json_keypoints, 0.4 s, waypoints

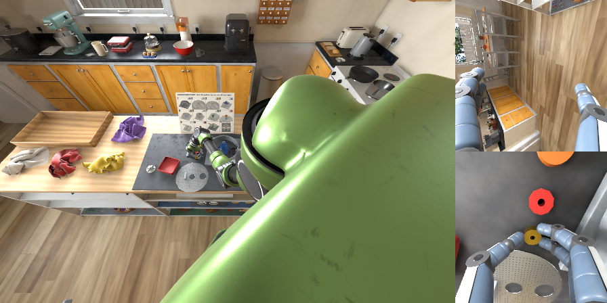R 580 -381 28, 0 0 -100, -61 -79 0, 18, tips 0 -18 145, 12 17 146, -12 18 146. L 408 408 267, 71 41 -57, -49 -28 -82, 126, tips 0 75 145, 12 -74 147, -12 -74 147. Base. Head -54 56. Camera 75 -58 922, 33 -45 -83, -81 -59 0
{"right": {"points": [580.1, -380.6, 148.0, 592.0, -365.5, 28.0, 568.6, -395.7, 28.0], "thumb": [0.0, -17.9, 144.7], "index": [11.5, 17.1, 145.8], "middle": [-11.5, 17.8, 146.0]}, "left": {"points": [322.4, 358.3, 334.9, 371.7, 387.0, 206.5, 443.9, 428.5, 326.6], "thumb": [0.0, 75.2, 145.4], "index": [11.5, -74.1, 146.5], "middle": [-11.5, -74.1, 146.5]}, "base": [0.0, 0.0, 0.000], "head": [-0.938, 0.974]}

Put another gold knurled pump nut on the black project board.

{"right": {"points": [580.1, -380.6, 148.2, 599.4, -355.9, 28.3, 561.1, -405.4, 28.2], "thumb": [0.0, -31.5, 144.8], "index": [11.5, 31.1, 145.9], "middle": [-11.5, 30.9, 145.9]}, "left": {"points": [322.4, 358.2, 334.9, 371.7, 387.0, 206.5, 443.8, 428.4, 326.7]}}
